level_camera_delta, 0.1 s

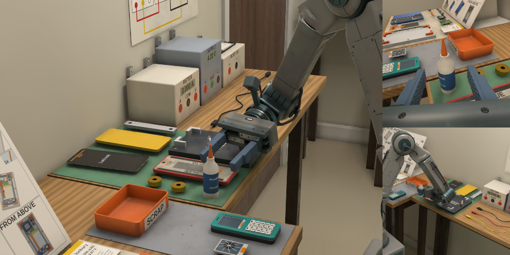R 44 475 1015, -60 26 -75, -78 0 63, 60. Base. Camera 539, -1 37 93, 100 2 0

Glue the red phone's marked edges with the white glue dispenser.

R494507492500500500500
